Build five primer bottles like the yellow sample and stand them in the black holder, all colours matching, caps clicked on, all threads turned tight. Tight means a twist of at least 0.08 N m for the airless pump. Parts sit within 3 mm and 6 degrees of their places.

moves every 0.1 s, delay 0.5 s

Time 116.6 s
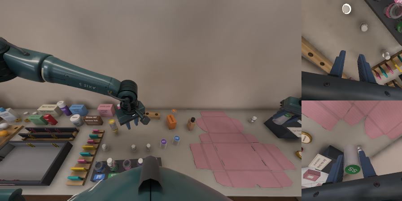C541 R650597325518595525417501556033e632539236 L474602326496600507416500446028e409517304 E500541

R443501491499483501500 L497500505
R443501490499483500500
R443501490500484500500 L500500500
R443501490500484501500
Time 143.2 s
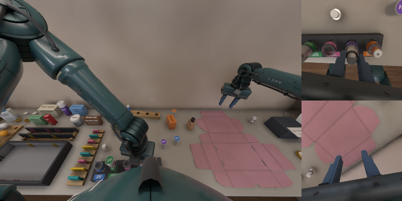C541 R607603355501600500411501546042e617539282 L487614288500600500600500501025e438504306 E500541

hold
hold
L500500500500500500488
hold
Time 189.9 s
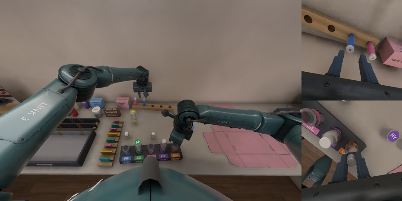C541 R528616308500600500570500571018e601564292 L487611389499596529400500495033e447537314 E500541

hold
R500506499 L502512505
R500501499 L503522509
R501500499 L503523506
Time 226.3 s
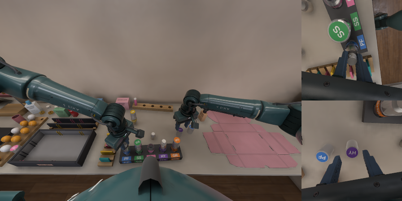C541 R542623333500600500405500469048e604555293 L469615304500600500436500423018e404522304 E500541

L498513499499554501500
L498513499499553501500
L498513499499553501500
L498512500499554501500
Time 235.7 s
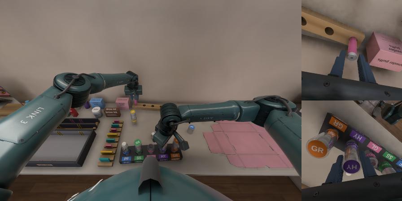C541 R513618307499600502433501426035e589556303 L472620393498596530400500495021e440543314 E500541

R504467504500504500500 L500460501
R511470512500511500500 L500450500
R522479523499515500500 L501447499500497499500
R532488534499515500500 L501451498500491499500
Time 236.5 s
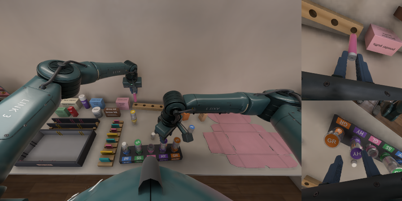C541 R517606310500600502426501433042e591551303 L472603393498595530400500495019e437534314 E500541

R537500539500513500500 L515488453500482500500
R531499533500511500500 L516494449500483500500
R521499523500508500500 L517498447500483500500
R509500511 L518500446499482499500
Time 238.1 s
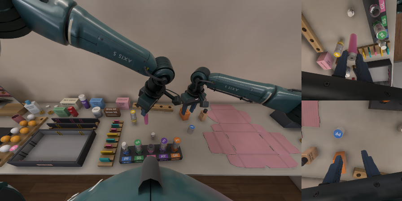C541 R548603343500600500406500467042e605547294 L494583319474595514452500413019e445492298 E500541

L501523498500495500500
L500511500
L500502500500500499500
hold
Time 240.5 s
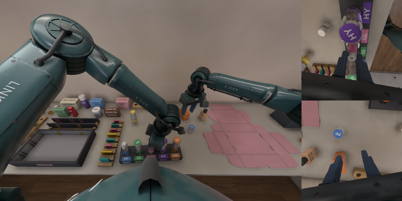C541 R548603343500600500406500467042e605547294 L497616305471596505479498402019e456515309 E500541

hold
L500497499
L500483499
R497500499 L498468500
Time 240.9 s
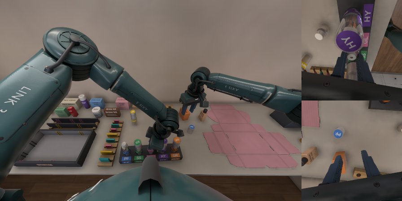C541 R548603343500600500406500467042e605547294 L498618305471596505479499402028e456518310 E500541

R485500495500502500500 L485463501500500499500
R470500489500504500500 L469467500499500497500
R456500485500506499500 L454479500499500497500
R449500482500507499500 L446491500499500498520
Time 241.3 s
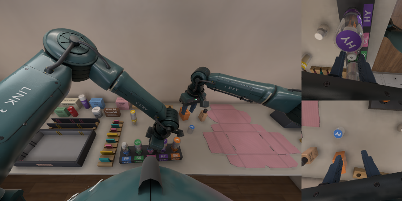C541 R548603343500600500406500467042e605546294 L497617305471595505479499402028e456518310 E500541

R446501481500507500500e468499520 L442498501500500498500
R445503480500506501500e463500520 L441499500500500498500
R446507481500507501500e462506517 L442500500499500498500e438502480
R450515482499508500500 L442500500499500498500e429518476
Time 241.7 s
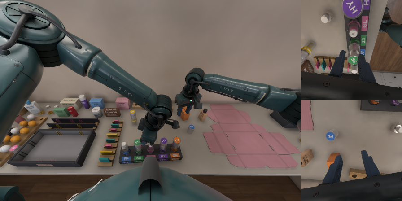C541 R537603339500600500404500472042e600547298 L486603305474596504479499402028e439506307 E500541

R460530486499509500500 L442501500e422532469
R473542491500509500500 L442501499499500498500e425540459
R488543495500507501500 L443501499499500498500e432542449
R497536499501504501500 L442501499499499498500e442543442
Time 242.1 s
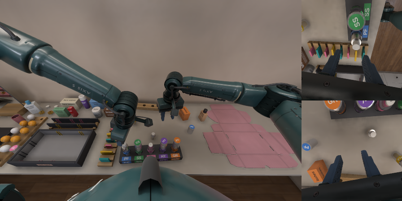C541 R514604331500600500402500482042e585548306 L462602306477597504479499402048e413504301 E500541

R500521500 L441501499e453537438
R500508500500501500500 L441500499500500498500e464532435
L442500499500500498500e474528437
L441501499499499498500
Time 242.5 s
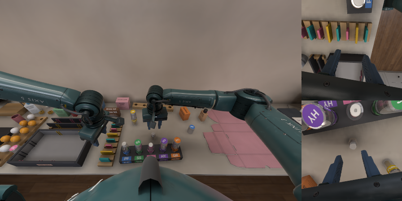C541 R502619327501600499400500494042e574557308 L438602306481598503478499402048e382519284 E500541

L442501500499500498500
L443500500499500498500
L443500500499500498500
L443500500500500498500
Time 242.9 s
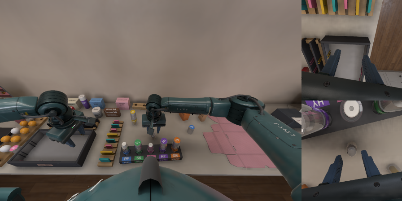C541 R502625327500600500400500496042e574560308 L417602307484599503478500402048e368531264 E500541

L443501500500500498500
L443501500500500498500
L443500500499500498500
L443500500499500498500e501503497
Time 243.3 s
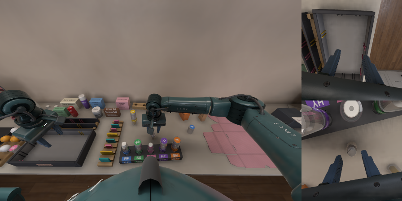C541 R502625327500600500400500496042e574559308 L389602307488599502479499402048e362541239 E500541

L443501500500500498500e500502502
L443502500500500498500e500499507
L444507500500501498500
L446513501500501498500
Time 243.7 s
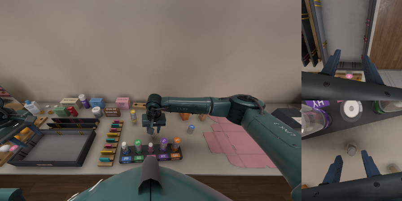C541 R502625327500600500400500496042e574559308 L368602308491600502479500402048e362543233 E500541

L457526500499500498500
L468537501499500498500
L483540501
L494534501
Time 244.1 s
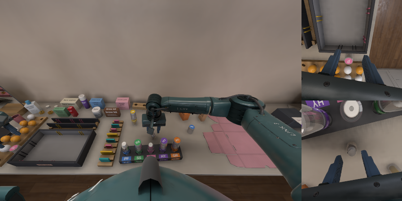C541 R502625327500600500400500496042e574559308 L341604308496600501479500402048e362543235 E500541

L500521500501500500500
hold
hold
hold
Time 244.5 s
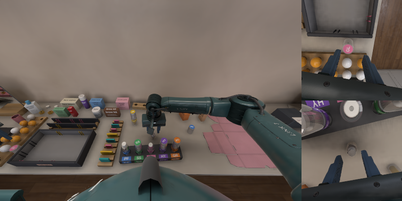C541 R502625327500600500400500496042e574559308 L327617308500600499479499402048e363540246 E500541

hold
hold
L501500501
hold
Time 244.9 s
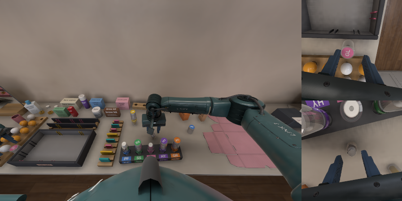C541 R502625327500600500400500496042e574559308 L327623308500600500479500402048e363540248 E500541

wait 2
R500519501
R500536501
R501538500
R500527501
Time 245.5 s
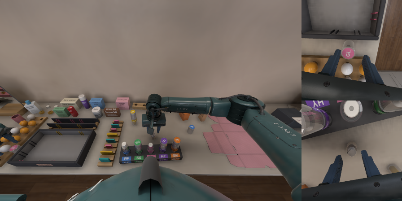C541 R502625327500600500400500496042e574559308 L327622309500600500479500402048e363540248 E500541

R500515500
hold
hold
R500499501500500500480
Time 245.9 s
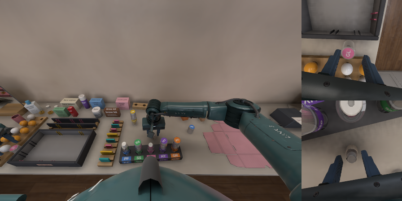C541 R502634327500600499400500496042e573563307 L327622308500600500479500402048e363540248 E500541

hold
hold
hold
R500498500
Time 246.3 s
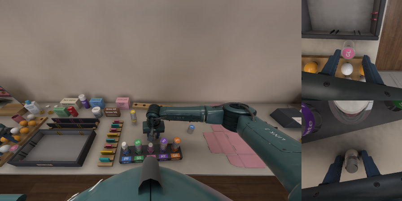C541 R502640327500600500400500496042e572566306 L327622309500600500479500402048e363540248 E500541

R500486500
R500471500500500500492
R500458499
R500452499500499500500
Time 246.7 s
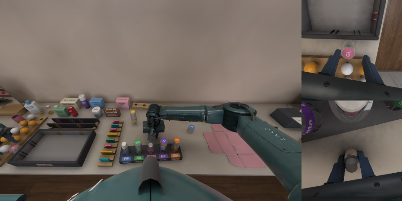C541 R502639327500600500400500496029e572566306 L327622309500600500479500402048e363540248 E500541

R500451500500496500500
R500454499500492500500
R500462496500487500500
R499468493500484500500
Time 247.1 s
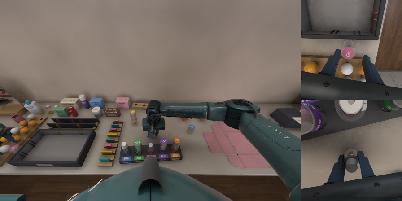C541 R502631327500600500400500496028e573563307 L327622308500600500479500402048e363540248 E500541

R498476488499482499500
R497482483499482499500
R495489477500482500500
R495494472500482500500
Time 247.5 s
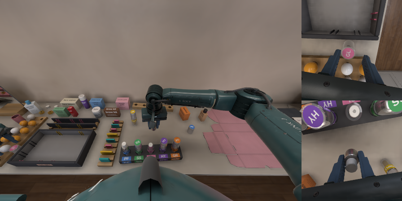C541 R502610327500600500401500484028e575552309 L327622308500600500479500402048e363540248 E500541

R495500470500482500500
R495506471500482500500
R496513476500482500500
R497519483500482500500
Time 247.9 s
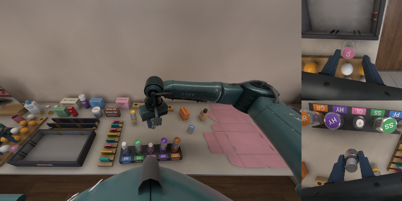C541 R501601320500600500409500459028e575547310 L327622308500600500479500402048e363540248 E500541

R498523491499486500500
R499524496499491500500
R500515500
R500506500
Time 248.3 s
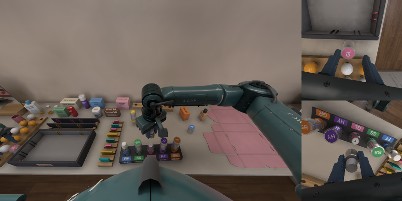C541 R499603308500600500423500437028e574548310 L327622309500600500479500402048e363540248 E500541

hold
hold
R500503501501500500500
R500507501
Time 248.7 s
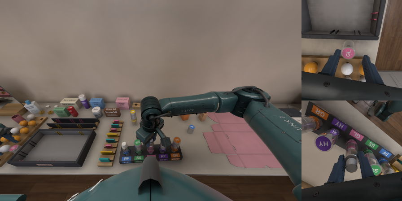C541 R498612306500600499433499426028e573553309 L327622308500600500479500402048e363540248 E500541

R500510500
R500511500
R500508501
R500505500
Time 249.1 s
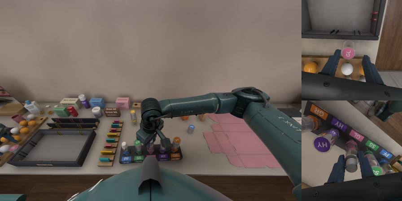C541 R498613306500600500433500426028e573553309 L327622309500600500479500402048e363540248 E500541

R500503500
R500502500
R500502500
R500502500
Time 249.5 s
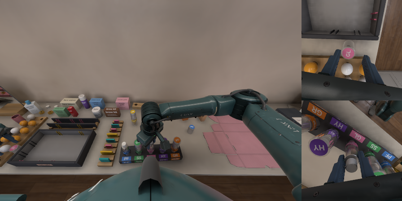C541 R498617306500600500433500426028e573555309 L327622308500600500479500402048e363540248 E500541

R500504500
R500505500
hold
hold
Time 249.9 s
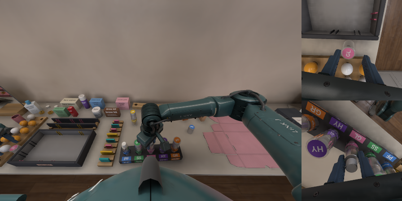C541 R498618306500600500433500426028e573555309 L327622308500600500479500402048e363540248 E500541

R500503500500522500500
R500503500500544500500
R501503500500554500500
R501503500500555501500
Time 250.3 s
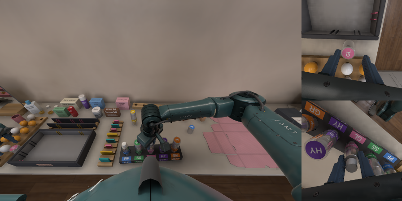C541 R498619306500600500433500426028e573556309 L327622309500600500479500402048e363540248 E500541

R501503500500555501500
R500503500500556501500e501517494
R500503500500555501500
R500503500500555501500
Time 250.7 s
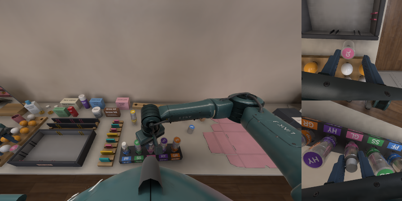C541 R498619306501600500406501467028e573559308 L327622309500600500479500402048e363540248 E500541

R500503500500556501500
R500503500500556501500
R500503500500555501500
R500503500501556501500
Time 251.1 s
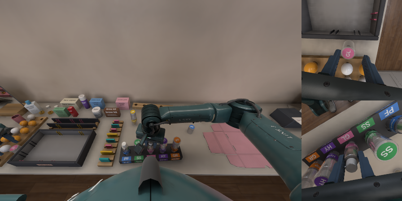C541 R498619306501600500406500535028e573563307 L327623309500600500479500402048e363540248 E500541

R500503500501556501500
R500503500500556501500e499512494
R500503500500556501500e499508496
R500503500500556500500e499506497
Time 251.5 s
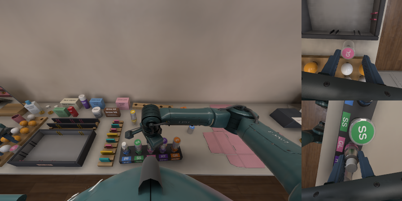C541 R498619306501600500458500591028e573569305 L327623309500600500479500402048e363540248 E500541

R500503500500555500500e500502499
R500503500500555500500e500502499
R500503500501555500500e501499501
R500503500501556500500e500501500
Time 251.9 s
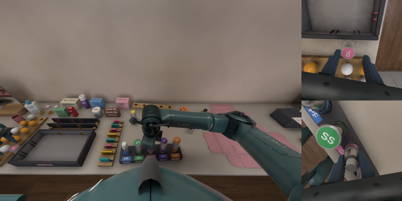C541 R498619306500600500545500589028e573574302 L327623309500600500479500402048e363540248 E500541

R500503501500556501500e501499500
R500503501500556501500
R500503501500555500500e500501500
R500503500500555500500
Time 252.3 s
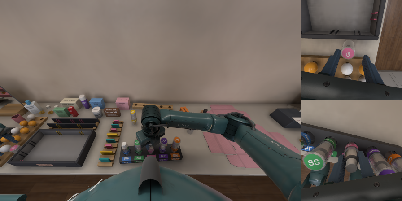C541 R498619306501600500595499531028e572575302 L327623309500600500479500402048e363540248 E500541

R500503501500556500500e499508496
R500503501501552501510
R500503500500534500500
R500502500500514500500
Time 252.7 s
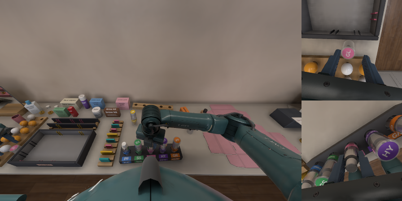C541 R498619306500600500589500454028e572575302 L327622309500600500479500402048e363540248 E500541

hold
R500500500500496500500
R500499500500477500500
R500499501500457500500
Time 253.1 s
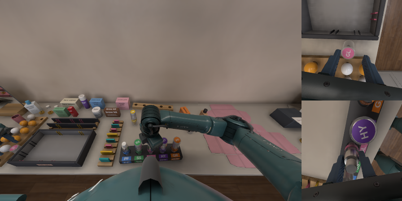C541 R498620306500600500543500410036e571578300 L327622309500600500479500402048e363540248 E500541

R500499500500446500500
R500499500500444499500
R501499500500444499500
R501499501500444500500
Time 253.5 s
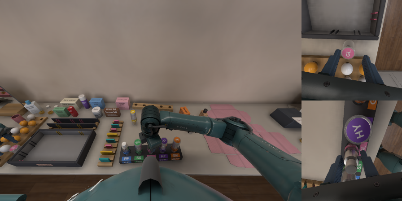C541 R498620306501600500550500413038e571578300 L327622309500600500479500402048e363540248 E500541

R500499500500445500500
R500499500500445500500
R500500500500445499500
R500500500500444499500
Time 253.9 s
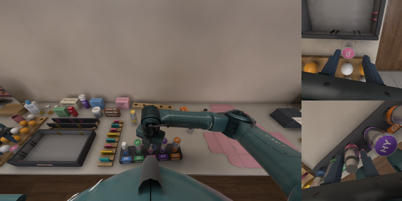C541 R498620306501600500597499475038e572571304 L327622309500600500479500402048e363540248 E500541

R500500500500443499500
R500500500500444500500
R500500500499445500500
R500500500499444499500
